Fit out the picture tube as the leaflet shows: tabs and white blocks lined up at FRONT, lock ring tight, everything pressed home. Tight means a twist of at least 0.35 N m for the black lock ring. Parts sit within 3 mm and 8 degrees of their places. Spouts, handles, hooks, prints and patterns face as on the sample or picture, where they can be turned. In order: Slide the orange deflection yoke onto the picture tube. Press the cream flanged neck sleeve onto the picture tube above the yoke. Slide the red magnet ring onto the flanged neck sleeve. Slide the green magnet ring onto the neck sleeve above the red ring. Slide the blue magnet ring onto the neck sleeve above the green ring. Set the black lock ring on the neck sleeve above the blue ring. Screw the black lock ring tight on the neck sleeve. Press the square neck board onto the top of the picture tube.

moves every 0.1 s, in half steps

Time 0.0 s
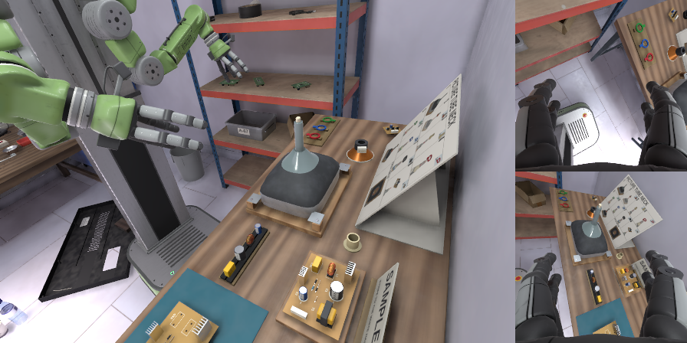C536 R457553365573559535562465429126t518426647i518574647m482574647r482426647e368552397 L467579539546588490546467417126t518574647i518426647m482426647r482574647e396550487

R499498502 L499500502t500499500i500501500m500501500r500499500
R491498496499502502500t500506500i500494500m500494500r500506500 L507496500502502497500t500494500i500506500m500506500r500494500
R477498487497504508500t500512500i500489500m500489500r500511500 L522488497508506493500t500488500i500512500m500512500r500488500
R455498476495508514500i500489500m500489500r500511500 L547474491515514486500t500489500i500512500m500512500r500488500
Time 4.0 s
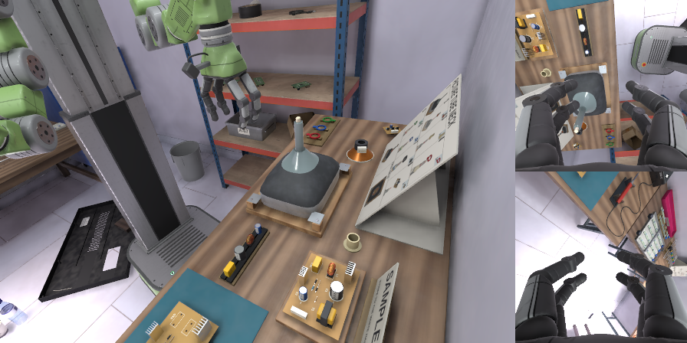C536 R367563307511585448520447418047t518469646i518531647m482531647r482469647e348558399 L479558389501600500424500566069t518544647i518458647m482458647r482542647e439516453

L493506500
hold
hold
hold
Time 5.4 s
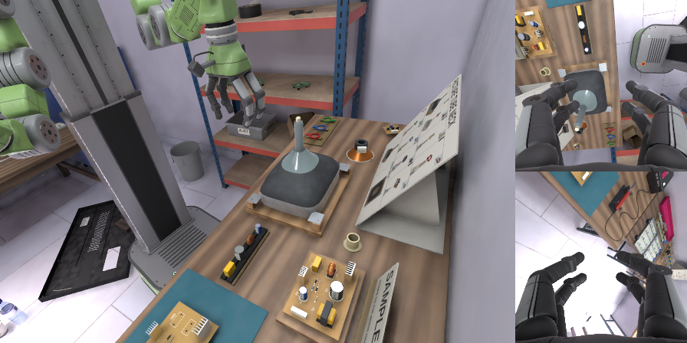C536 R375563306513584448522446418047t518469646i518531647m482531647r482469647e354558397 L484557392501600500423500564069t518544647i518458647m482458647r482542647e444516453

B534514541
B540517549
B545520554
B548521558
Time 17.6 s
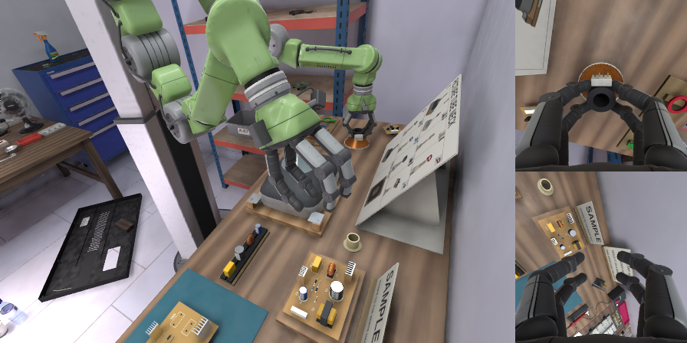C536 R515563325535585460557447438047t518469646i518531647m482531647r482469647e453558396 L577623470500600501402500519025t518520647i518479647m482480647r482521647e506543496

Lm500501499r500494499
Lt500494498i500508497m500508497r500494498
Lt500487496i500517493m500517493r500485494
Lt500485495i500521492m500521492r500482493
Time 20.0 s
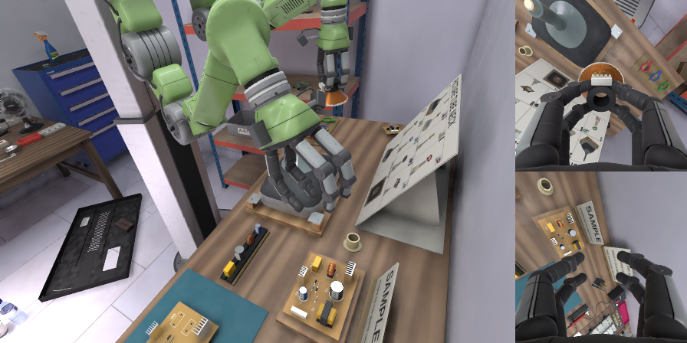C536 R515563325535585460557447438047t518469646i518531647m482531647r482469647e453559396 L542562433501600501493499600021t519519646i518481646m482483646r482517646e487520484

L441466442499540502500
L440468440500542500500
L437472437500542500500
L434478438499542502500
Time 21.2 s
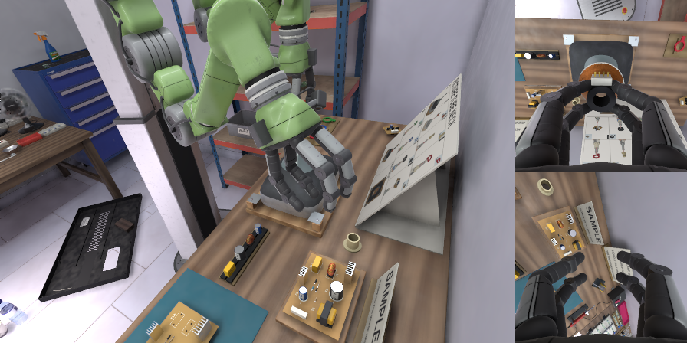C536 R515563325535585460557447438047t518469646i518531647m482531647r482469647e454559395 L517565407501600501552499585021t519519646i518481646m482483646r482517646e479520473

hold
hold
L500506503499502502500
L503514502500502503500
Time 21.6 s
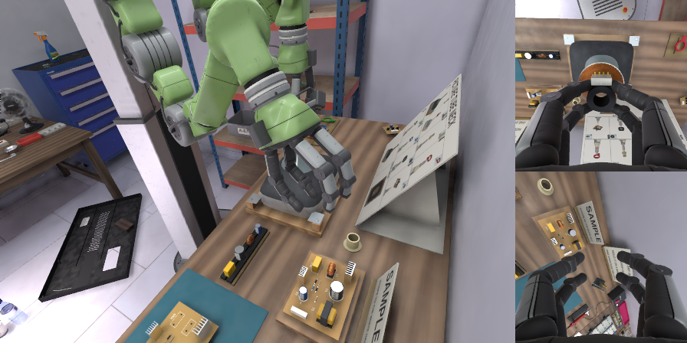C536 R515563325535585460557447438047t518469646i518531647m482531647r482469647e454559395 L516565407500600500552499585021t519519646i518481646m482484646r482517646e479520473

L502520504
L502520504
L499524504
L498526503
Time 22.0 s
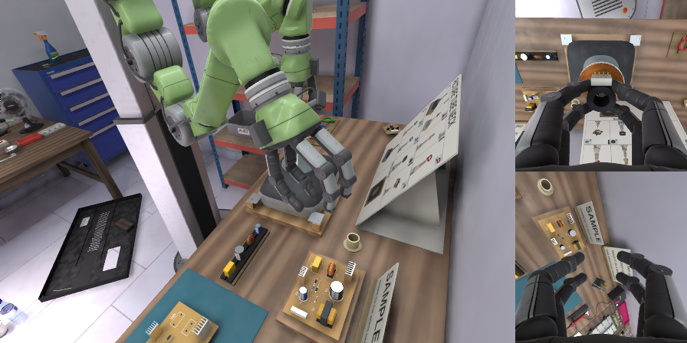C536 R515563325535585460557447438047t518469646i518531647m482531647r482469647e454559395 L517570407500600501553500585021t519518646i518481646m482484646r482517646e479522473

L498544503
L499558502
L498570503
L498572503
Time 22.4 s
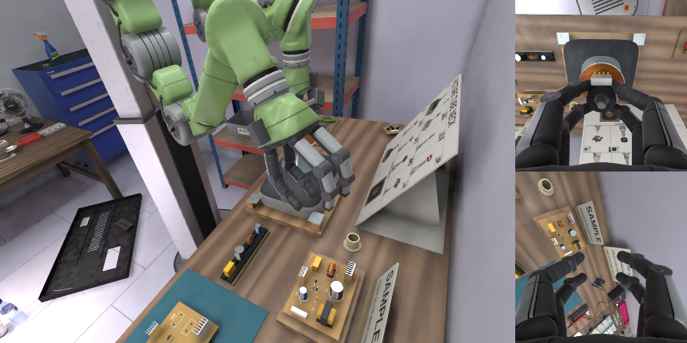C536 R514563325535585460557447438047t518469646i518531647m482531647r482469647e454559395 L517578407500600501553500585021t519518646i518481646m482484646r482517645e479527473

L498564503
L498552503
L498540503
L498532503
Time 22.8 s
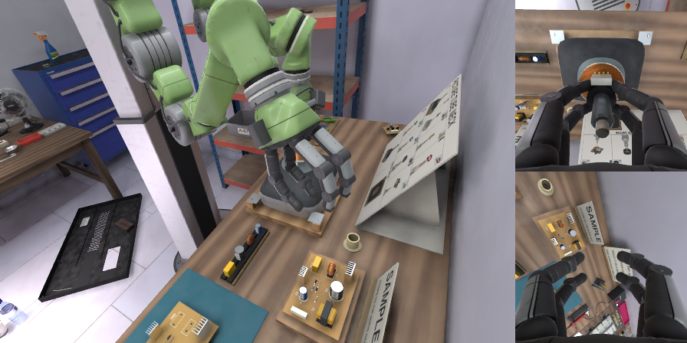C536 R515563325535585460557447438047t518469646i518531647m482531647r482469647e454559395 L517587407500600501553499585021t519518646i518481646m482484646r482517645e479531473

L498524503
hold
hold
Li501526489m501522491r501480492
L498512503
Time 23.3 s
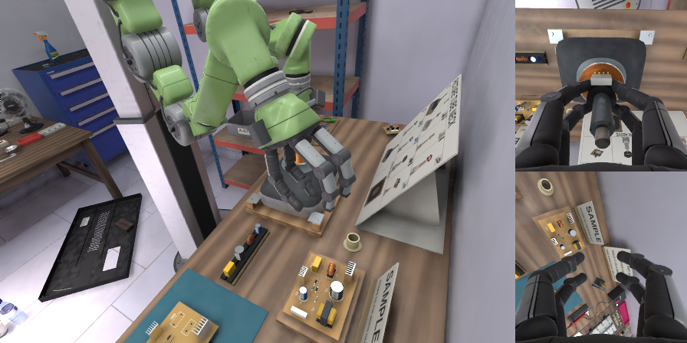C536 R515563325535585460557447438047t518469646i518531647m482531647r482469647e454559395 L517589407500600501553500585021t519518646i518481646m482484646r482517646e479532473

L496518505
L496526505
Li501526489m501522491r501480492
Lt499482492i501526489m501521491r501480492
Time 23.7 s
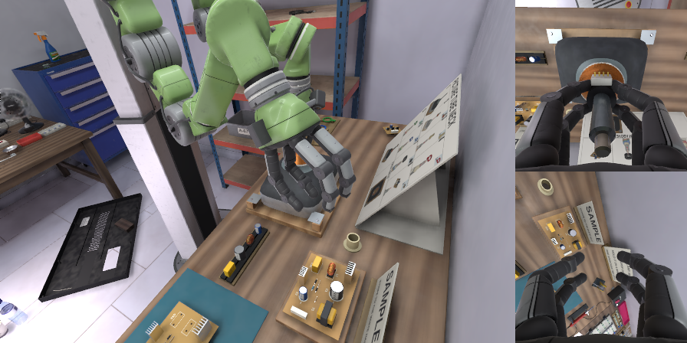C536 R515563325535585460557447438047t518469646i518531647m482531647r482469647e454559395 L517590407500600500553500585021t519519646i518482646m482484646r482517645e479532474

Lt499483493m500523489r500478490
hold
Lt499487496i500520493m500518493r500483494
L498510506t500495498i500507498m500506498r500494498
L498504506t500501500i500499500m500499500r500500501
L498502506t500501500i500499500m500499500r500501500
L496500505t500502500i500499500m500499500r500501500
Lt500502500i500498500m500499500r500502500
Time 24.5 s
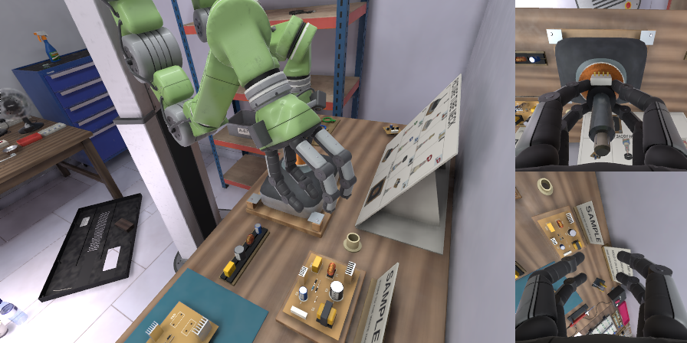C536 R515563325535585460557447438047t518469646i518531647m482531647r482469647e454559395 L517590407500600501553500585025t519521646i518479647m482482646r482519646e478532474

Lt500506500i500494500m500493500r500506500
Lt499513500i500487500m500484500r500514500
Lt499510500m500482500r500514500
L499498502i500493500m500489500r500509500
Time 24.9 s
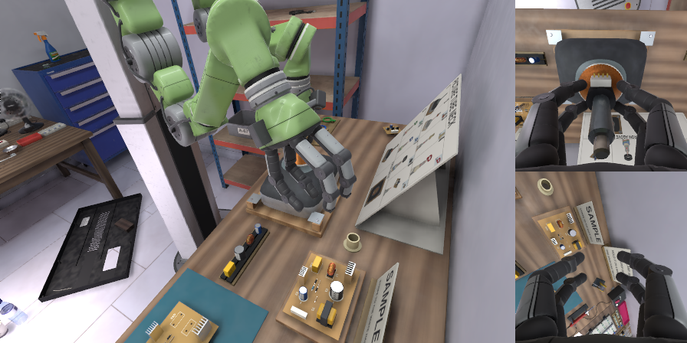C536 R515563325535585460557447438047t518469646i518531647m482531647r482469647e454559395 L517590408500600501553499585046t519531646i518469647m482469646r482530646e478532474

R500498503 L499496502i500498500m500497500r500503500
R509490512499496504500 L500482503500496500500t500505501i500495500m500497501r500505501
R519480525500492510500 L500464503500490500500
R533474543499488517500 L498440503500484500500m500497500r500504500
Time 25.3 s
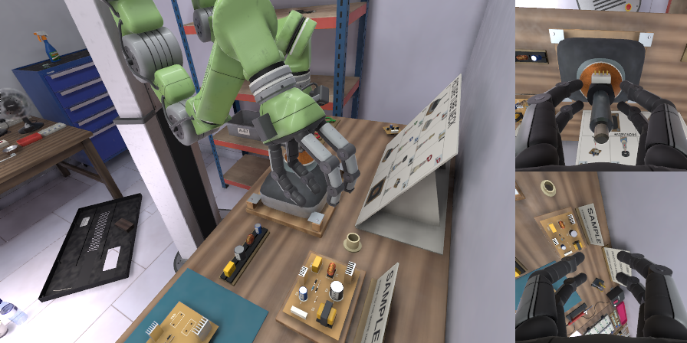C536 R517561327533586461561449439047t518469646i518531647m482531647r482469647e456558395 L517586408500600501550499587055t518536647i518464647m482464647r482536647e479531474

R548480556501484521500 L498420503500478500500t500502500
R556498565503480525500e528486499 L499408502500476500500e504454491
R559518568504478528500 L501410506500476500500r500501500
R552536560505478526500 L510428520499484494500
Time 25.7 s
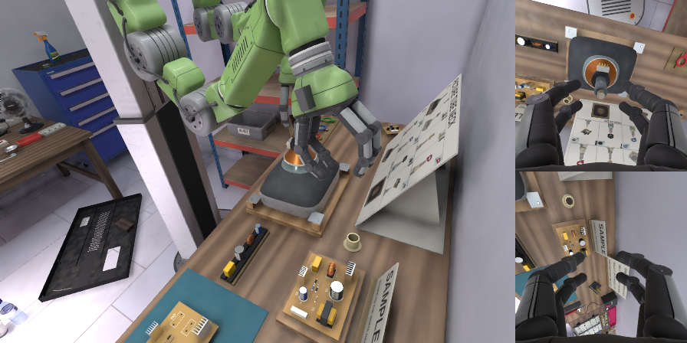C536 R528561340522591466577462449047t518469646i518531647m482531647r482469647e466553396 L517568408500600500534500594059t518538647i518463647m482462646r482537646e479521473

R542548550505480524500 L521450541497494490500
R535560544504480521500 L530472560495498486500
R529566537504478521500 L536490572496500485500
R523574530506478522500 L541504581498500483500
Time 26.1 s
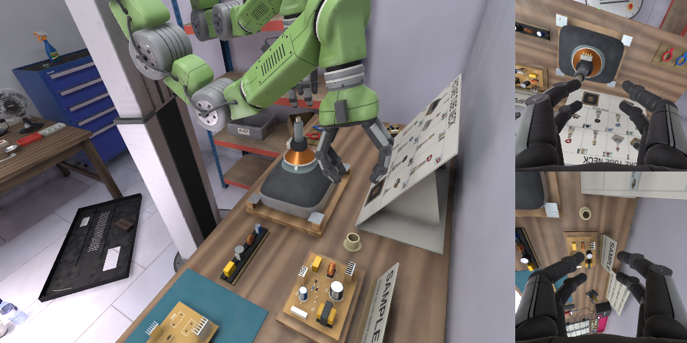C536 R536574349510595472589479461047t518469646i518531647m482531647r482469647e471553399 L524561419509600497531500595059t518538647i518463647m482462646r482538647e477522482

R519582525507478523500 L546510585496500482500
R515596516510476523500 L545514582495500484500
R510608510509474522500e507502498 L544514581495500484500e484548551
R504612505505484514500 L542516577496500482500
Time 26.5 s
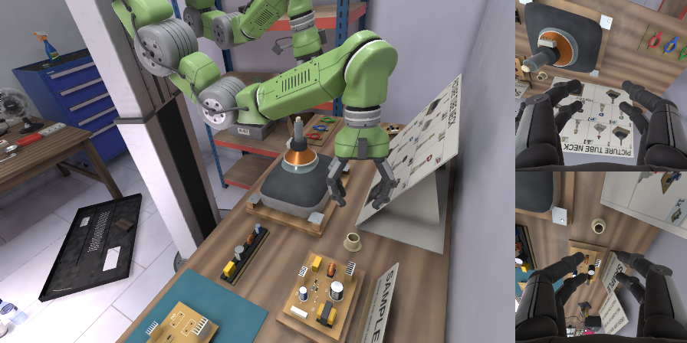C536 R540595353497598479597498476047t518469646i518531647m482531647r482469647e474553399 L534564436522597493531500595059t518538647i518463647m482462646r482538647e473532495

R499608504502494504500 L539516575498500483500
R496580502 L539516575496500485500
R497550500 L539518577495500484500
R499522502 L545522587495500481500
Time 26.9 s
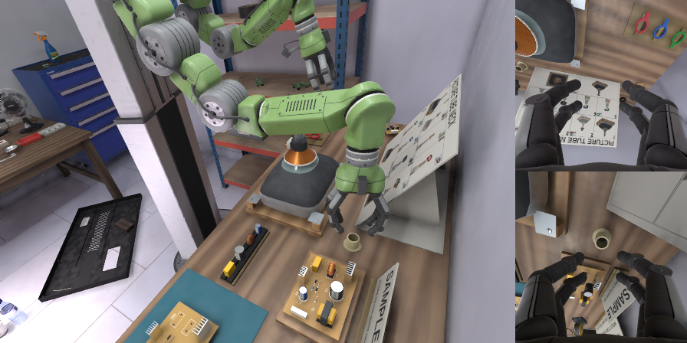C536 R540614353495598480598501479047t518469646i518531647m482531647r482469647e473554400 L544568453533594490531499595059t518538647i518463647m482462646r482538647e468540504

L550524593496500479500
L551526592496500479500
L547526584495498481500
L542526574495498481500
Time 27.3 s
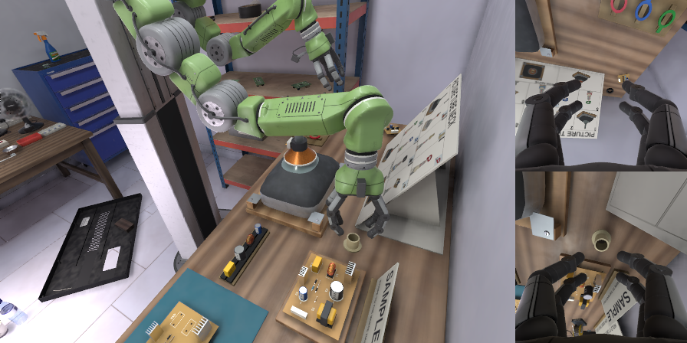C536 R540614353496598479598500479047t518469646i518531647m482531647r482469647e473555400 L555573472546588486531499595059t518538647i518463647m482462646r482538647e462547512

L535524567496500482500
L525520549497500488500
L517516533499500492500
L509508517
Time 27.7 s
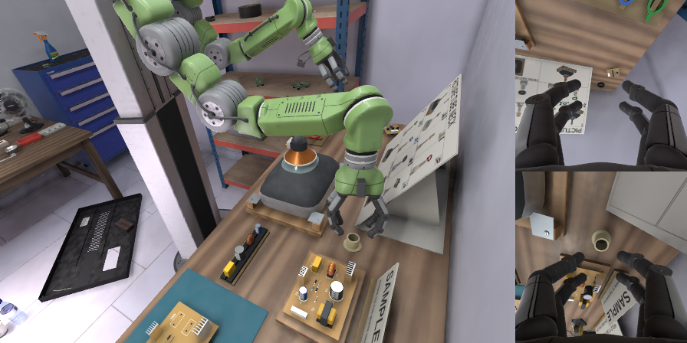C536 R540614353496598479598500479047t518469646i518531647m482531647r482469647e473555400 L562577483554583483532498595059t518538647i518463647m482462646r482538647e458551515

L502502507500498497500
hold
L497500500500500500500
hold
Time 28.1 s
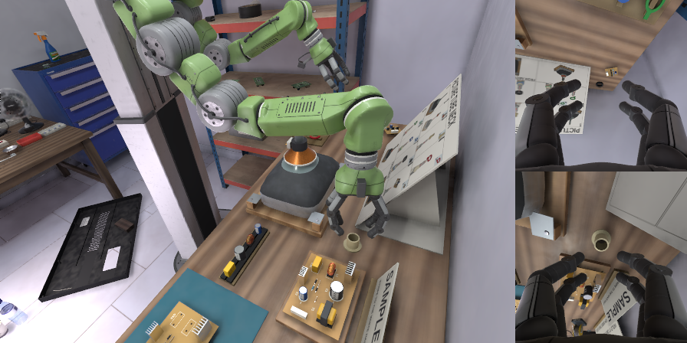C536 R540614353496598479598500479047t518469646i518531647m482531647r482469647e473555400 L562578483555582484531498595059t518538647i518463647m482462646r482538647e458551515

R497500500 L497498500
R498512499
R498528496
R499548494
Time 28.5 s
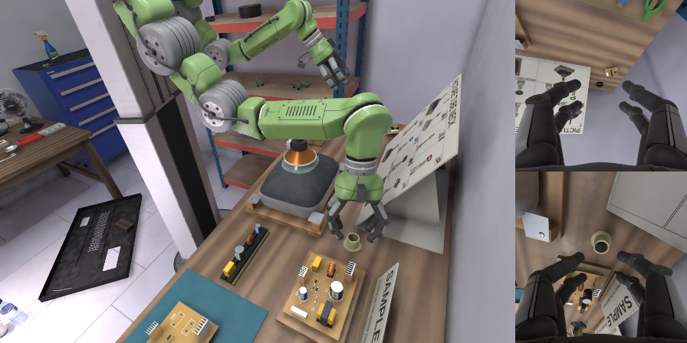C536 R540619353496598479598500479047t518469646i518531647m482531647r482469647e473555400 L562578483555582484531498595059t518538647i518463647m482462646r482538647e458551515

R498558496
R498548499
R497530500
hold
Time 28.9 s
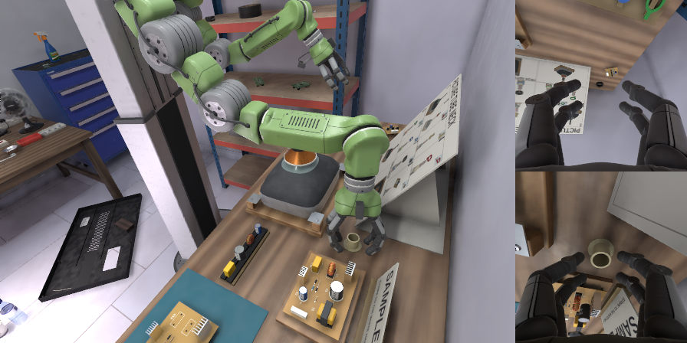C536 R540628352495598480598500479047t518469646i518531647m482531647r482469647e474554399 L562578483555582484531498595059t518538647i518463647m482462646r482538647e458551515

hold
R499498502
hold
Rt500508500i500492500
Rt500513500i500488500
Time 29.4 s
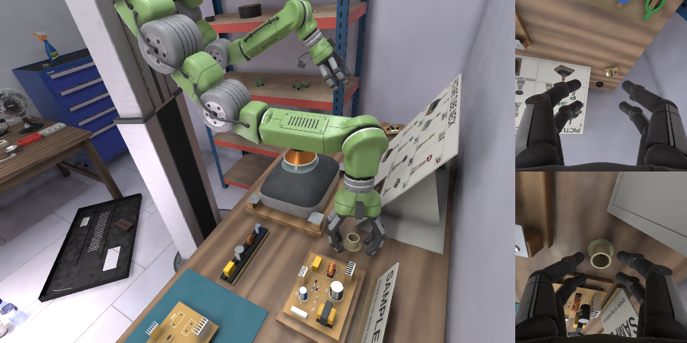C536 R540628352496598479598500479044t518470646i518530647m482531647r482469647e474554399 L562578483555582484531498595059t518538647i518463647m482462646r482538647e458551515

Ri500488500
Ri500490500
Rt500503500i500493500
Rt500504500i500489499
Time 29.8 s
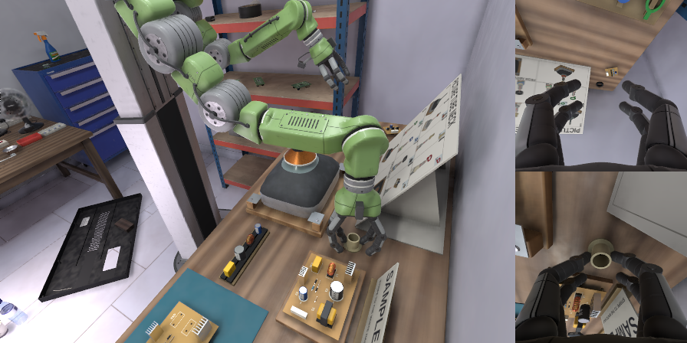C536 R540628352496598479598500479025t518480647i518520647m482531647r482469647e474554399 L562578483555582484531498595059t518538647i518463647m482462646r482538647e458551515

Rt500507500i500486498
Rt500509499i500484496
R497500500t500512497i500483494
Rt500514495i500484494
Rt500516493i500486494
